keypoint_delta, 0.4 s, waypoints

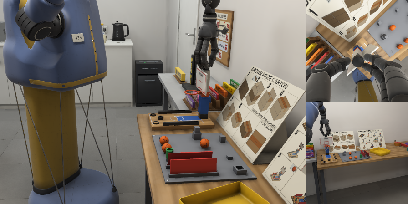R 243 262 1378, 1 100 -2, -65 -1 -76, 36, tips 0 -30 177, 15 29 178, -15 29 178. Base. Camera 534, 1 31 95, 100 -2 0

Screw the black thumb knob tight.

R498499499456500512543500495t500500500i500500500m500499500 B500500500
